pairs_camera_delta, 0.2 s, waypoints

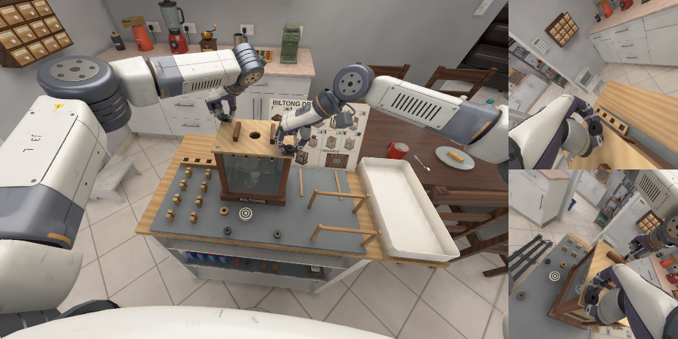R 105 -61 552, 1 65 76, -98 -16 15, 19, tips 13 31 124, 24 64 126, 6 66 125, -9 40 61, -21 40 55. L -100 -181 656, 0 65 76, 84 42 -35, 20, tips 16 -29 124, 24 -64 125, 6 -64 125, -10 -40 61, -21 -39 55. Base. Head 6 50. Camera 691, 0 -65 -76

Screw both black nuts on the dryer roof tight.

R: position x=+0 y=-1 z=-1 rotation rx=+0.0 ry=+5.1 rz=+6.8 grip=-15 thumb thumb_x=+6 thumb_y=+23 thumb_z=-8 index index_x=-2 index_y=-12 index_z=-4 middle middle_x=+0 middle_y=-12 middle_z=-4 ring ring_x=+0 ring_y=+0 ring_z=-3 little little_x=+0 little_y=-1 little_z=-1 | L: position x=+0 y=-1 z=-1 rotation rx=+0.0 ry=+5.9 rz=+6.2 grip=-15 thumb thumb_x=+0 thumb_y=-23 thumb_z=-8 index index_x=-2 index_y=+11 index_z=-4 middle middle_x=-1 middle_y=+12 middle_z=-5 ring ring_x=+0 ring_y=+0 ring_z=-2 little little_x=+0 little_y=+0 little_z=-1 | base forward=+0 left=+0 turn_left=+0.0
